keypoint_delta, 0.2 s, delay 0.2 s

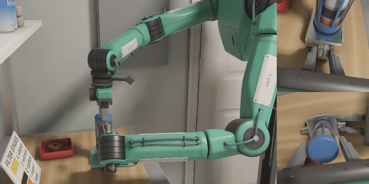R -118 386 981, -1 100 0, 21 0 -98, 68. L -105 510 915, -16 62 76, 98 -1 21, 26. Camera 1387, 0 28 96, 100 1 0

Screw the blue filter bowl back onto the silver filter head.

R500500499509499462492499540 L500500500475500494525499505
